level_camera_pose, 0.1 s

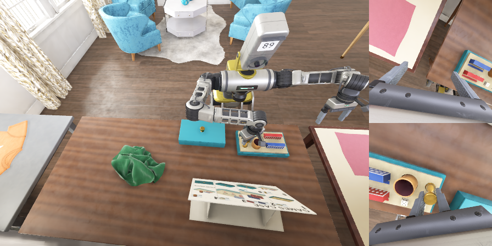R 293 807 427, 0 100 0, -91 0 -42, 27. L 687 702 481, 2 98 -21, -99 -1 -12, 109. Base. Camera 1674, -5 82 57, 100 6 0
R573702357500600500409500458027 L672676370502598479401499488109 B500500500

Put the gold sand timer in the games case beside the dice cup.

R573703357500600500409500458024
